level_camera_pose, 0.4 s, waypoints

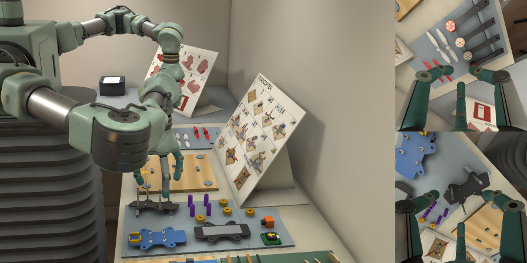R -85 497 903, 0 100 -2, -28 2 96, 91, tips 0 -54 147, 46 27 147, -46 27 147. L -88 442 1399, 0 100 0, -99 0 -11, 34, tips 0 25 146, 22 -13 146, -22 -13 146. Base. Camera 572, 1 37 93, 100 -2 0
R479624476500600498472502596091t500500500i500500500m500500500 L478610600500600500401500489034t500500500i500500500m500500500 B500500500

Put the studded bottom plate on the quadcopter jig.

R480623483503598479500521598116t500488500i511506500m489506500 L478611600500600500401500489034i500499500
